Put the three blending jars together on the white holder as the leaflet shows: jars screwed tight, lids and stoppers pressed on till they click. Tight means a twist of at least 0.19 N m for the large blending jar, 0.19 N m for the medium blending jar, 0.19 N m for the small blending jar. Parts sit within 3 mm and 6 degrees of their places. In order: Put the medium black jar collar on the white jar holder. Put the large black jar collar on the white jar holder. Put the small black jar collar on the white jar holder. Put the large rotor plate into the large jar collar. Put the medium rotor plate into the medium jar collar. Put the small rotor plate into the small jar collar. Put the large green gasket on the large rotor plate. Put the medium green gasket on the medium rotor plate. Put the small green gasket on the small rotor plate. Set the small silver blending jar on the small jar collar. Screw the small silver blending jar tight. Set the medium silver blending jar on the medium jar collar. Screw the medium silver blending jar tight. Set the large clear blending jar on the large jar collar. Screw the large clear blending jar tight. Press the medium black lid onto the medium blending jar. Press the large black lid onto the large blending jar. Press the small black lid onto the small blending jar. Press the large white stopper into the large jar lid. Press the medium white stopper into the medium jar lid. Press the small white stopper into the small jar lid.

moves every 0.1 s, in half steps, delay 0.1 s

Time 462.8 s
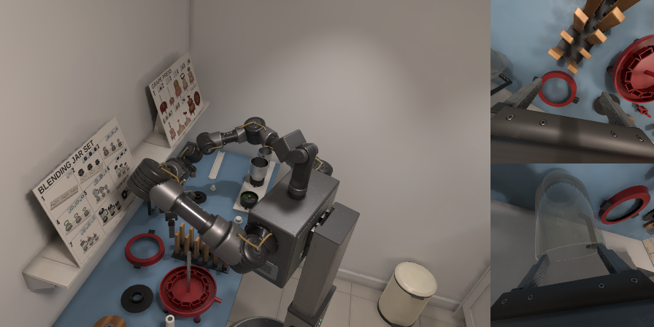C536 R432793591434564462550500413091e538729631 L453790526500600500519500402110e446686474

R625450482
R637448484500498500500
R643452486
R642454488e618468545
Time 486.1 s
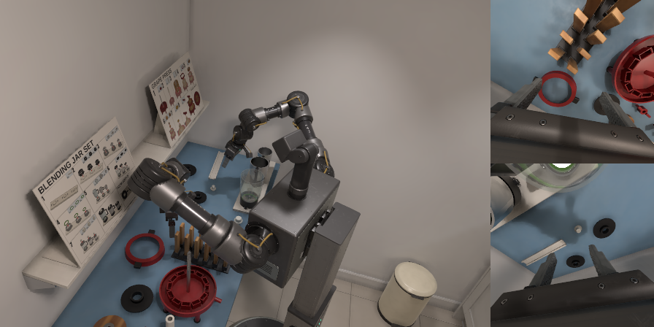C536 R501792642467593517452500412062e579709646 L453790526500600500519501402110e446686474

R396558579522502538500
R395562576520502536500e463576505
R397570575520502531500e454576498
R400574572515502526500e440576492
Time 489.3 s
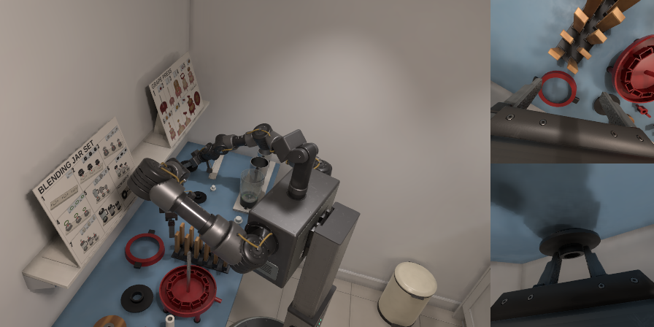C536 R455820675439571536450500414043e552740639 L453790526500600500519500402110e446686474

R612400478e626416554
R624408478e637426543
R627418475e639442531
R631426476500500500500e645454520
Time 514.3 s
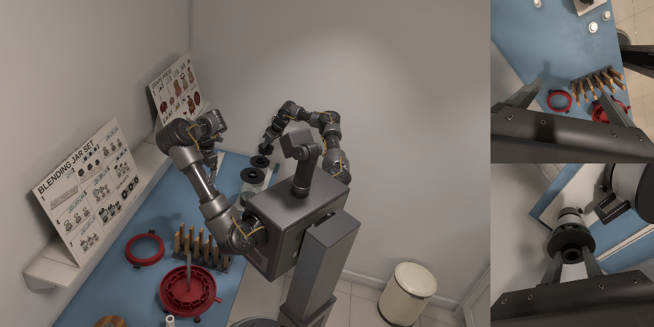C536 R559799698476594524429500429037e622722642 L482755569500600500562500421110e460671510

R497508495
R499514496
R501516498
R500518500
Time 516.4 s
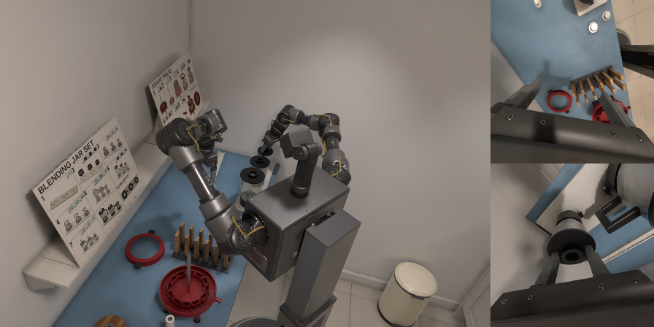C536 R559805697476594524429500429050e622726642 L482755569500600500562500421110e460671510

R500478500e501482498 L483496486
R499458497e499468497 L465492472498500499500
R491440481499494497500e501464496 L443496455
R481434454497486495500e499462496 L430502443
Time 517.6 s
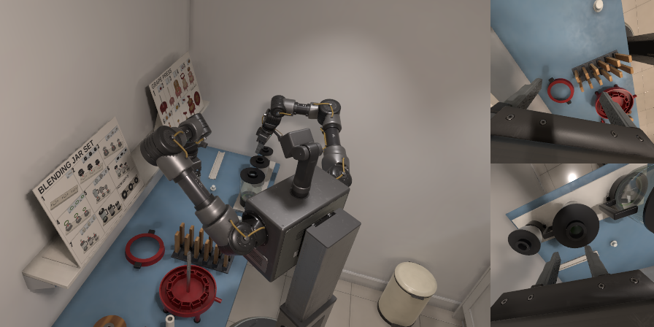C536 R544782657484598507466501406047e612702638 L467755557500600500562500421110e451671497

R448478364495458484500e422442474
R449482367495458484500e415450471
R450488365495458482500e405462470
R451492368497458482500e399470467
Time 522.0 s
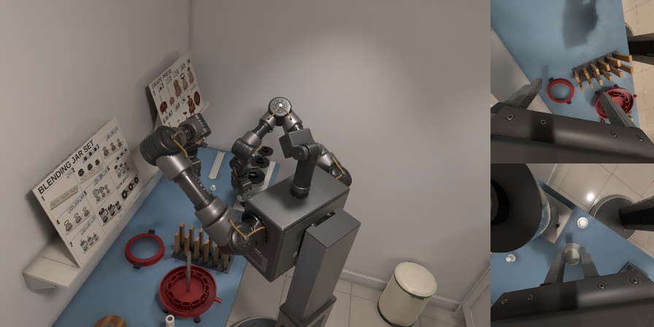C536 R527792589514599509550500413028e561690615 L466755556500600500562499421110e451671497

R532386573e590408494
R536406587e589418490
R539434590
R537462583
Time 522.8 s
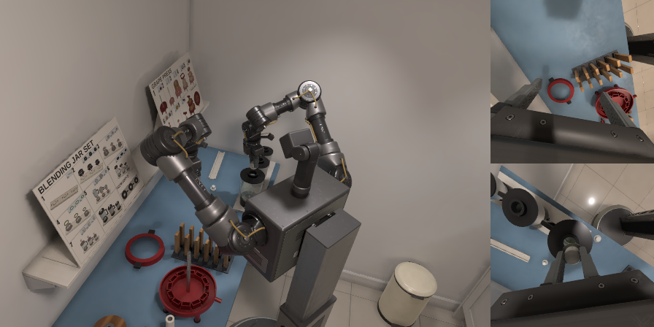C536 R538772615515599508550499413028e583679620 L467755557500600500562500421110e451671497

R499524502
hold
hold
hold
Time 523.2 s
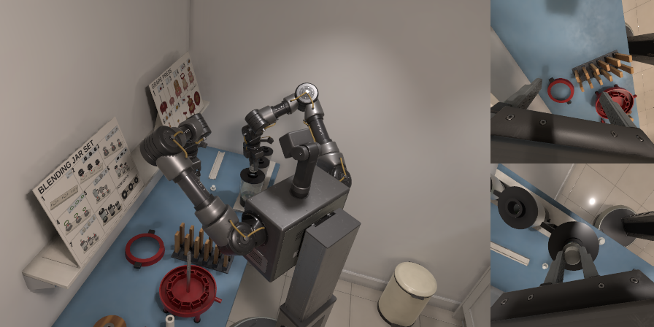C536 R538776616515599508550500413028e582681621 L466755556500600500562500421110e451671497

R502500501
hold
hold
R501504498
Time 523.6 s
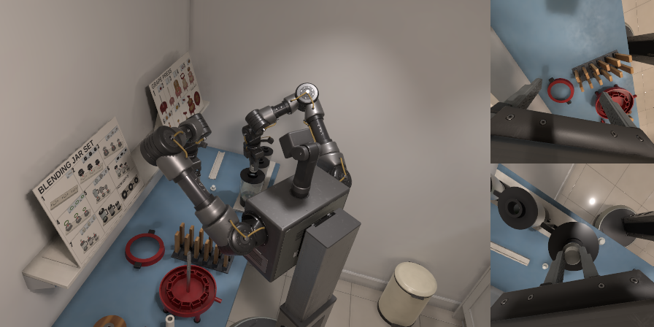C536 R538776616515599508550500413028e583681621 L466755557500600500562500421110e451671497

R501508498
R502516501
R502518501
R500520500
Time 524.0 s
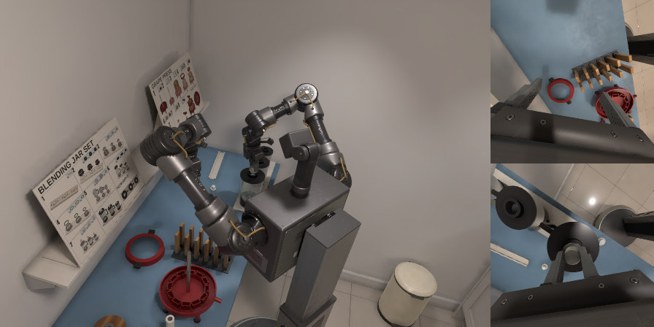C536 R538779616515599508550500413028e582682622 L466755556500600500562500421110e451671497

R500518500e493504502
R500514500
R500510500
R500512500
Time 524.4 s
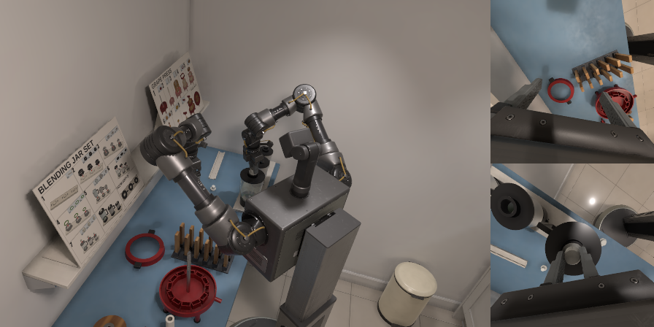C536 R538782616515599508550500413028e581683623 L466755556500600500562500421110e451671497

R500512500
R502514501
R502516501500500500500
R502518501
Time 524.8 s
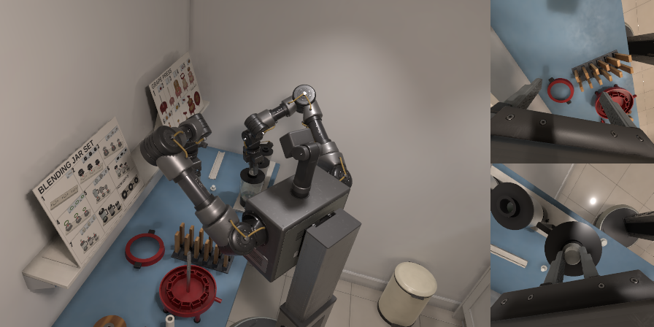C536 R538782616514599509550501413028e581684623 L467755556500600500562500421110e451671497

R502520501
hold
hold
R502508501
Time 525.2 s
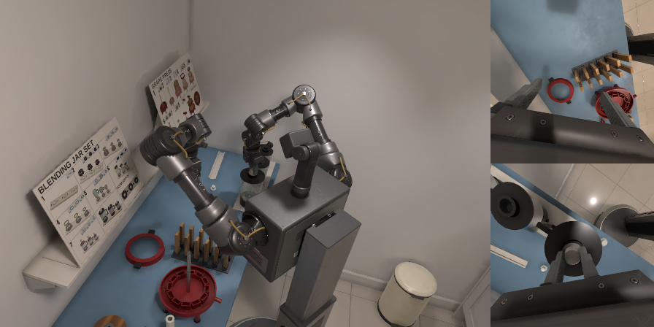C536 R538782616514599509550501413028e580684623 L467755556500600500562500421110e451671497

R502500501498500499513
R502498501
hold
hold
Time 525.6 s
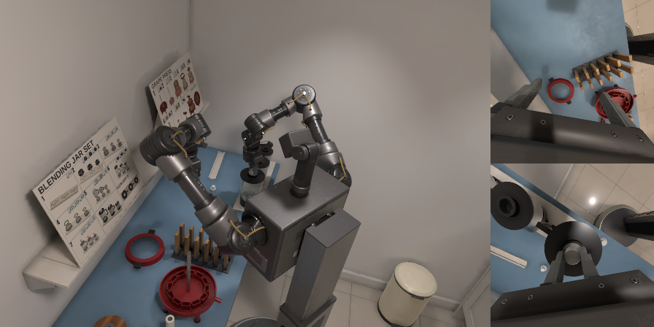C536 R538782616515599508550500413042e581684623 L466755557500600500562499421110e451671497

hold
hold
R500498500
R500482500
R501460498
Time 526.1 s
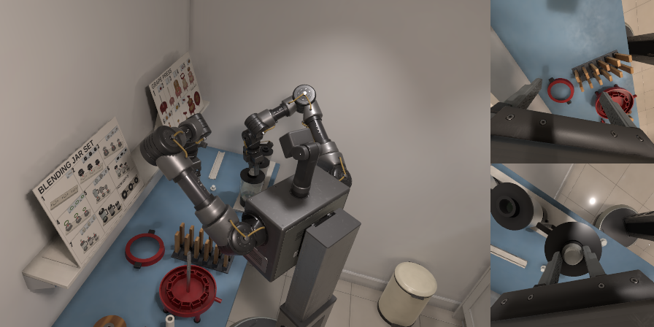C536 R538782616515599508550500413041e581683623 L466755557500600500562500421110e451671497

R499438491502496501500
R500432481502492501500
R500446460500484500500
R500472439500476500500e496468472
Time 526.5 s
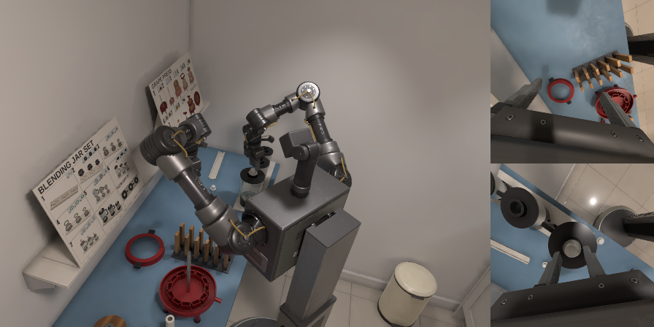C536 R538771614514599510553501415041e584676619 L466755557500600500562500421110e451671497

R501510416501466498500
R500544406501460498500
R501576404498460499500
R502598413498464499500
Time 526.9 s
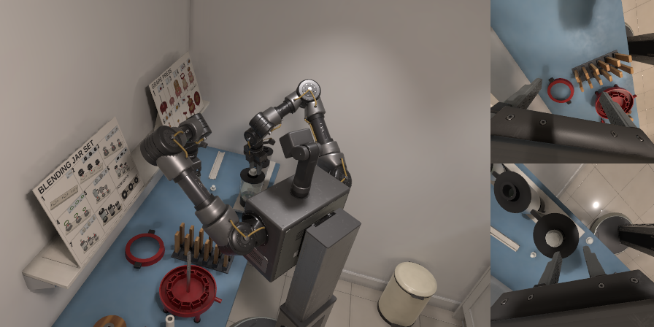C536 R539774598512598513570501429041e576676615 L467755556500600500562500421110e451671497

R504614428498470499500e407568496
R505626443500474500500e401584494
R507630458500478500500e409596497
R507626471499484502500
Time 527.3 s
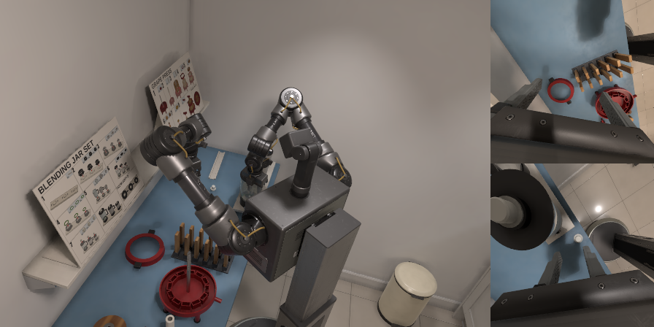C536 R540796585510598515583500444041e558691614 L466755557500600500562500421110e451671497

R507612483499490502500
R508594496499494502500
R505570504
R505554504500498500500
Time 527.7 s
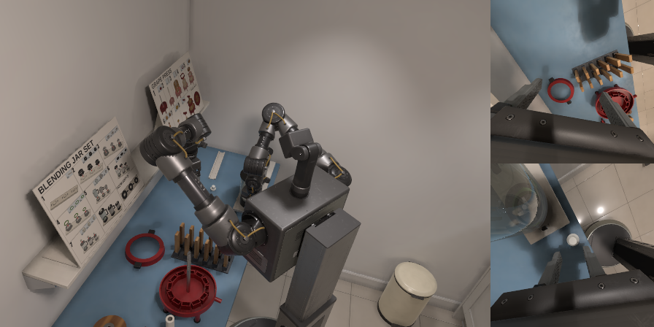C536 R541816583508598515586501450041e550709615 L466755557500600500562500421110e451671497

R503530503
R502512501
hold
hold
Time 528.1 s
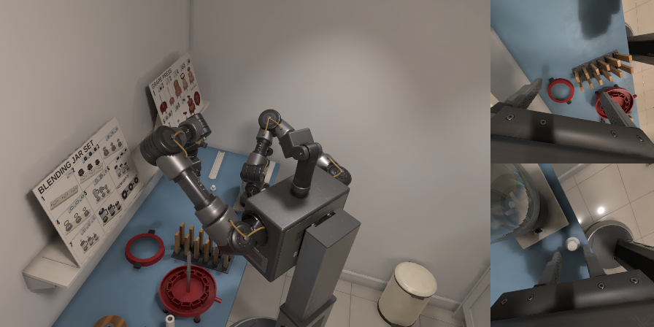C536 R541822583508598515587500450041e549713616 L466755556500600500562500421110e451671497

hold
R500510500
R499520502498500499500
R503534503
R502538507
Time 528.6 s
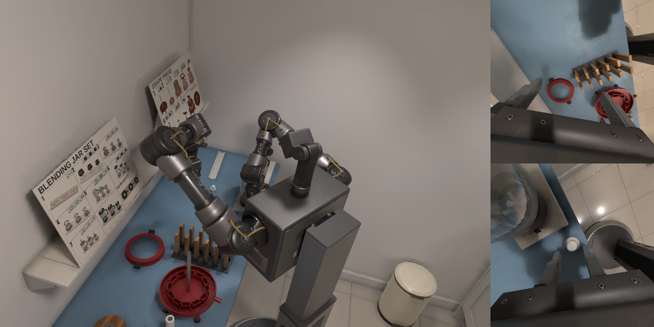C536 R541824583509599515587500450041e549716617 L466755556500600500562500421110e451671497

R505540506
R503536505
R503528503e504540508
R503522503500500500460e509540511
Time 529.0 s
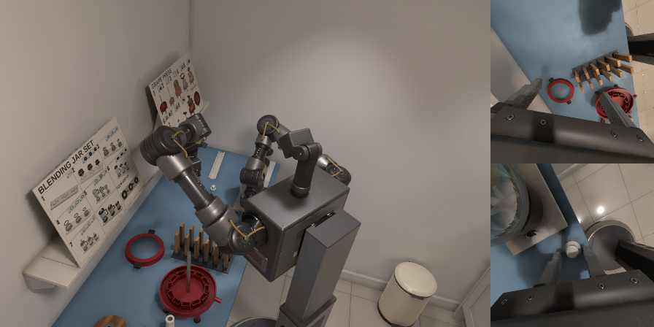C536 R542831584509599515587500450041e549724618 L466755557500600500562500421110e451671497

Re508524509
hold
hold
hold
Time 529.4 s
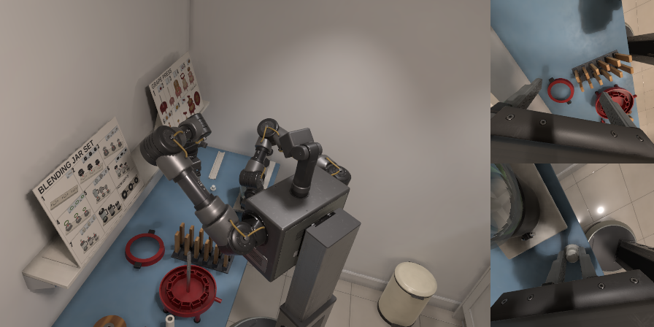C536 R542833585509599515587500450023e550726619 L466755557500600500562500421110e451671497

hold
R500496500
R500478500
R500454500
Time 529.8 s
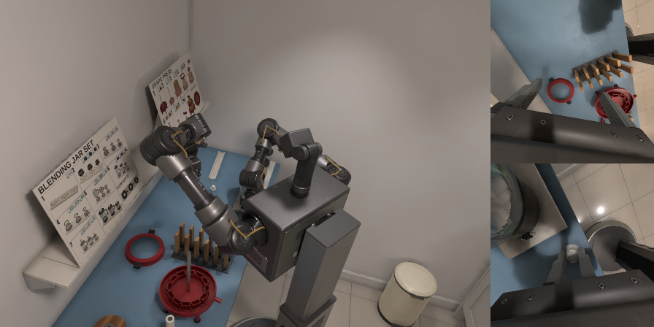C536 R542833585509599515587500450022e551725619 L466755557500600500562500421110e451671497

R502422501
R506398502
R511374505500498500500
R516362509e557368493
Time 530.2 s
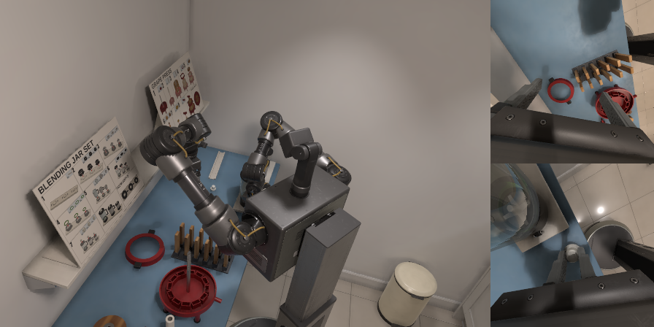C536 R543817585508599515587500450022e555709620 L466755556500600500562499421110e451671497

R526358518501496498500
R534364532501494498500
R542374553501490498500
R547388577500488500500
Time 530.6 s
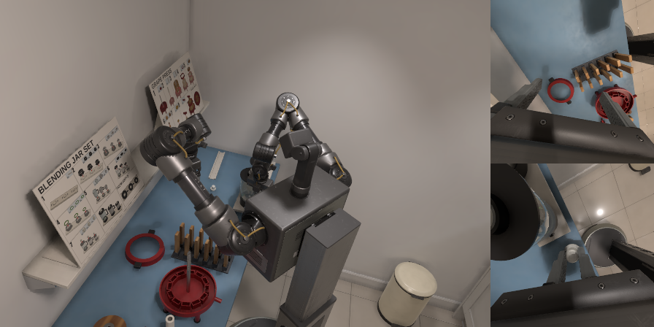C536 R547791589508598516588500453022e574686620 L466755556500600500562499421110e451671497

R543416604498488499500
R537438625498486499500e640482527
R524460637501486498500e611494520
R512474644503486499500e581494508
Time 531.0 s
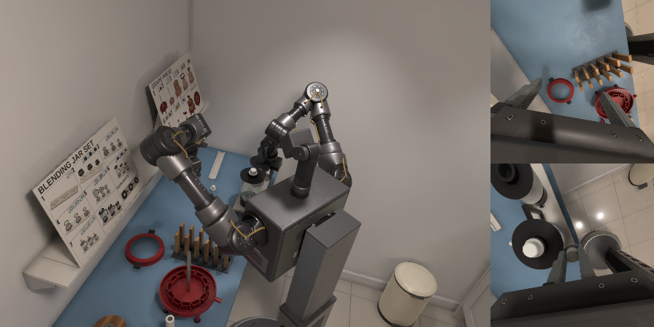C536 R555776609506599515592500461022e600680626 L467755557500600500562500421110e451671497

R499490644503488499500e550506509
R490500646502488501500e525518514
R485514644502488501500
R480526638502490501500
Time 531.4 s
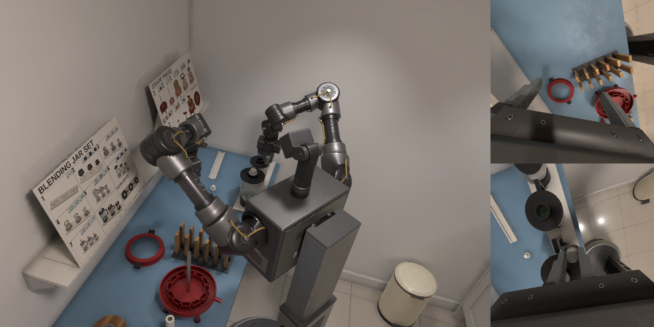C536 R554774636506599515595499469022e607683629 L466755556500600500562500421110e451671497

R478542617503492499500
R480550590504494499500
R485552554504496501500
R491544529
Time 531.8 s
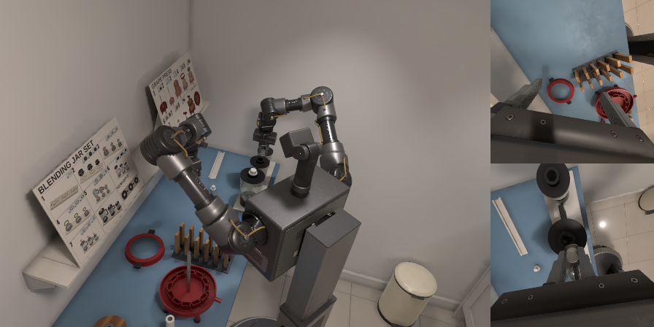C536 R550781656505599516596499474022e602691633 L466755557500600500562500421110e451671497

R497528510
hold
hold
hold
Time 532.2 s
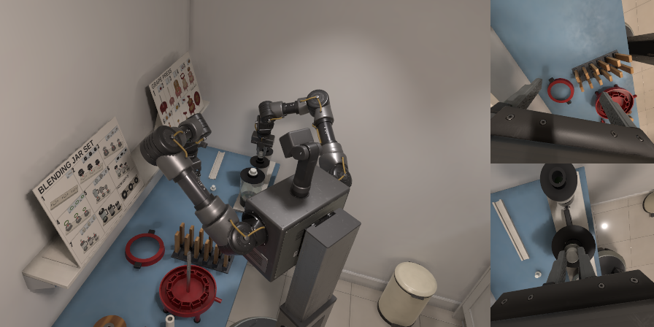C536 R549786659504599517597500474022e601693634 L466755557500600500562500421110e451671497

hold
R500500500
R500502500
R500508500
R500512500
R500518500
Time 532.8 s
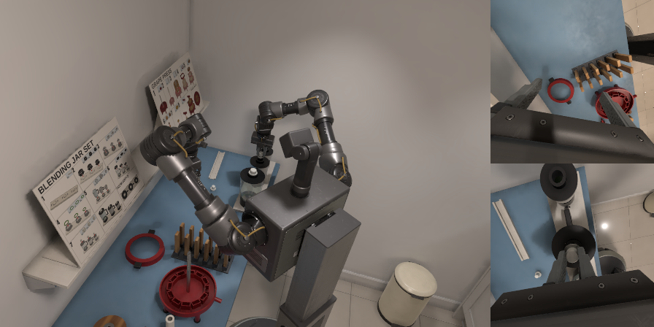C536 R549787659504599517597500474022e601694634 L466755557500600500562500421110e451671497

R500520500
R500520500e500522508
R500516500e503524509
R502512501e503524509
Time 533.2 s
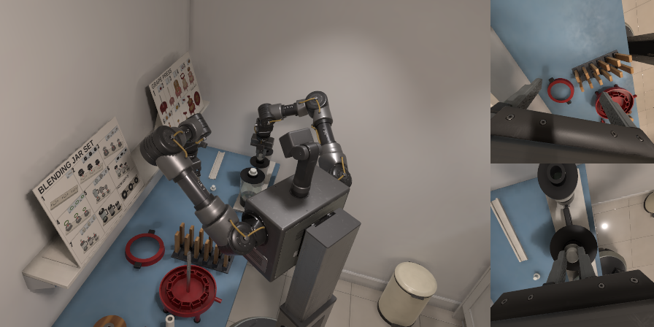C536 R549790659504599517597500474022e601698635 L466755557500600500562500421110e451671497

R500510500e502516507
R500512500
R500512500
R500514500
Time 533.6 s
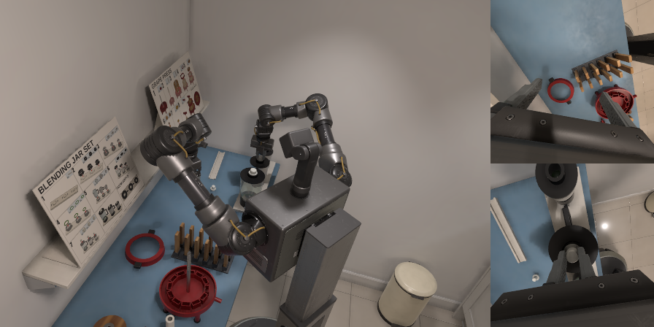C536 R549792659504598517597500474022e601700636 L467755556500600500562500421110e451671497

R500518500
R500520500
hold
hold
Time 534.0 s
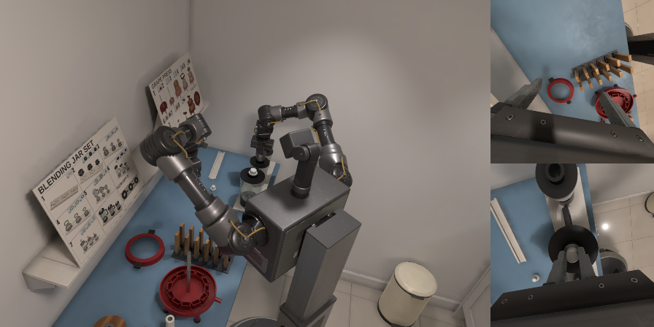C536 R549792658504598517596501474022e601700636 L467755556500600500562500421110e451671497

R499508502
R500500500498500499514
R500498500
hold
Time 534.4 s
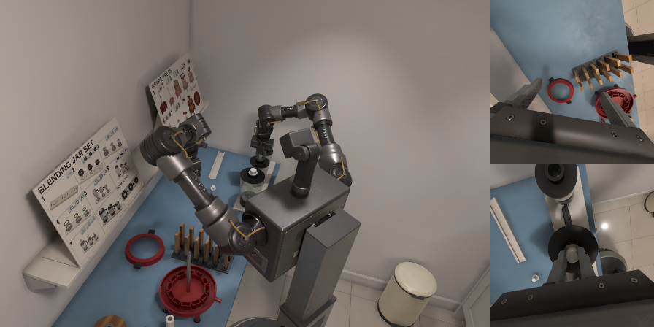C536 R549792659505599516596500474022e601700636 L466755557500600500562499421110e451671497

R500498500
hold
hold
R500498500
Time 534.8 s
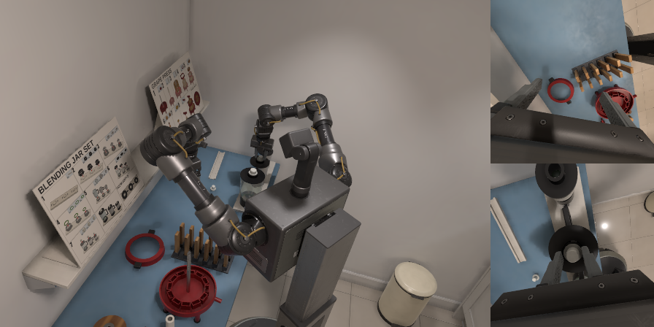C536 R549792658504599517596500474036e601700636 L466755556500600500562500421110e451671497

R500480500
R498460499501498498500
R487448502
R469452505503494499500
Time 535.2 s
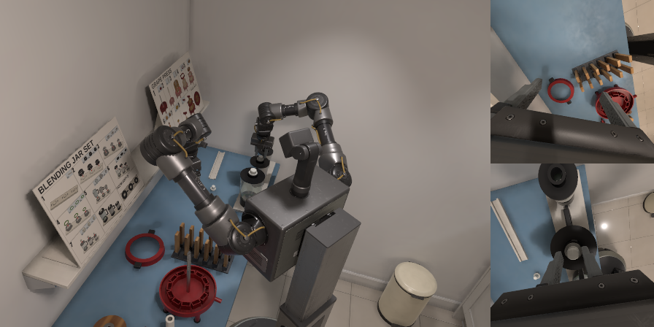C536 R549786659505598517597499474036e601696635 L467755557500600500562500421110e451671497

R434472509503490499500
R403498514504484499500
R380526509507478498500
R371546498509474499500
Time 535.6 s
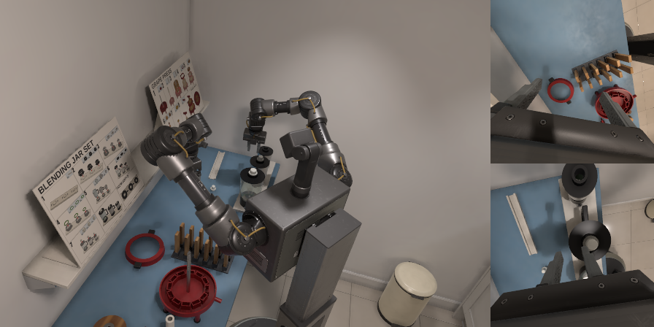C536 R533784660504598520599499484036e586697632 L467755557500600500562500421110e451671497

R369558482511472499500e380538467
R375566470510472501500
R384572456512470502500
R394578442512470502500
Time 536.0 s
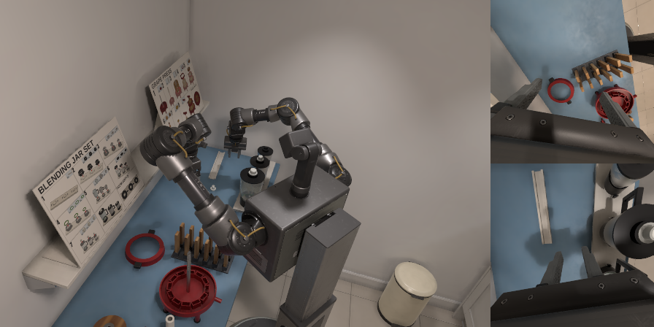C536 R509796655500597526600499502036e564705625 L466755556500600500562500421110e451671497

R408582432512470502500
R423586426510472501500
R444582430508476502500
R464576441506480502500e470560489
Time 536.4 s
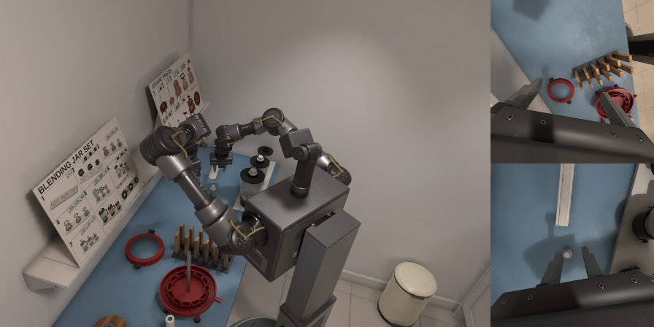C536 R494812642495595532598499520036e551716618 L466755557500600500562500421110e451671497

R480562462503486503500e487556500
R491548482e494554505
R497528497502498501500e501534504
hold
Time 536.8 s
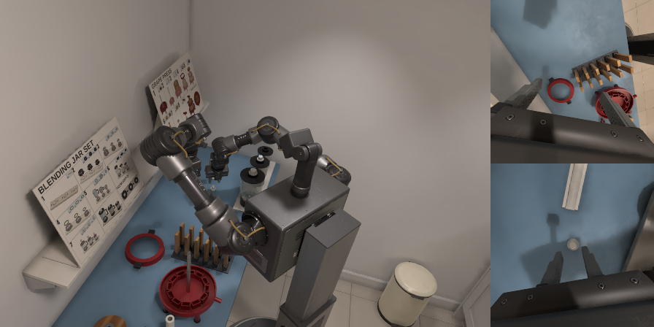C536 R492821637492594533597499526036e549725618 L466755557500600500562500421110e451671497

hold
hold
hold
R501510503499500502500
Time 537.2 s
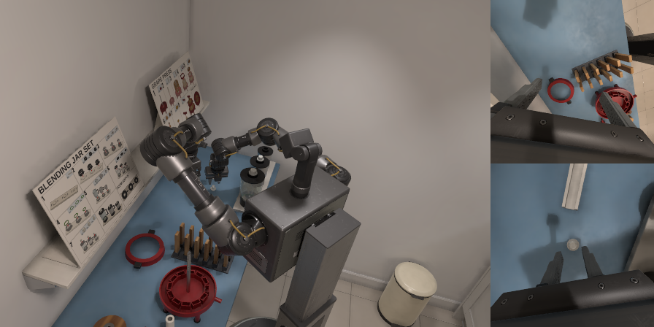C536 R491821636492594533597499526036e550726618 L466755556500600500562500421110e451671497

R502520507
R501532511
R498536514
R496540513
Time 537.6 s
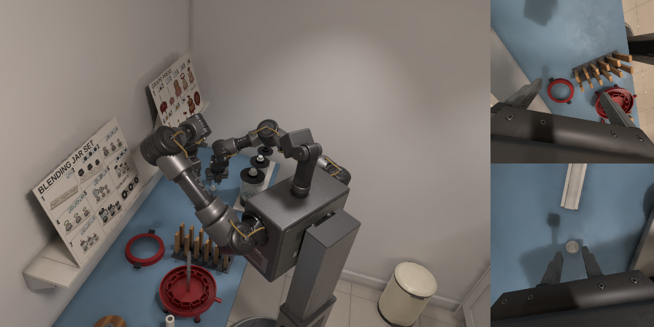C536 R492827638491594533597500526036e549729618 L466755557500600500562500421110e451671497

R496534511
R497528510e502532501 Le498500499
R498518508500500500464e506528502
R501512504
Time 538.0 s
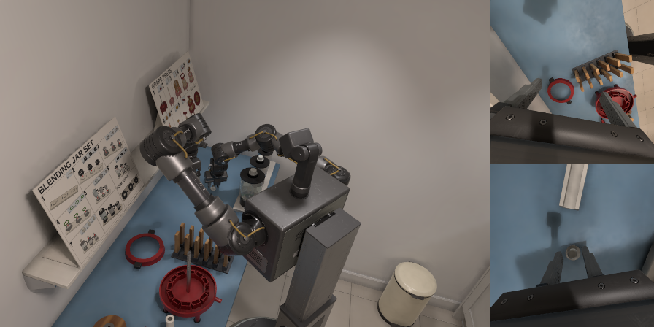C536 R491832640491594533597500526036e549735618 L466755556500600500562500421110e451671497

hold
hold
hold
hold
